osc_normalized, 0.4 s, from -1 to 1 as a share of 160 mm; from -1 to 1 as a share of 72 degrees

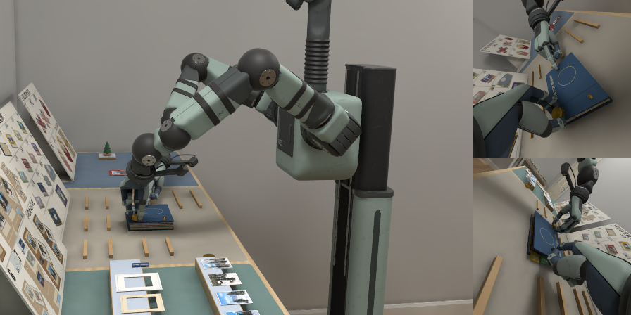R 498 31 15, 12 20 -97, 49 84 23, 0, tips 28 66 79, 24 92 102, 5 34 54, -8 31 49. L 545 198 35, 0 0 -100, -29 96 0, 17, tips 13 -25 104, 20 -55 105, 4 -54 105, -9 -35 47. Base. Camera 655 1667 469, -22 -96 -19, -97 22 3

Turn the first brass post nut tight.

[-0.001, 0.000, 0.001, 0.000, 0.000, 0.000, 1.00, 0.000, 0.000, 0.000, 0.001, 0.006, -0.006, 0.000, 0.000, 0.000, 0.000, 0.000, 0.000, 0.001, 0.004, 0.001, -0.001, -0.001, -0.242, 0.57, -0.006, 0.108, 0.036, 0.007, -0.066, 0.018, -0.002, -0.046, 0.015, 0.000, 0.003, 0.001, 0.000, 0.000, 0.000]
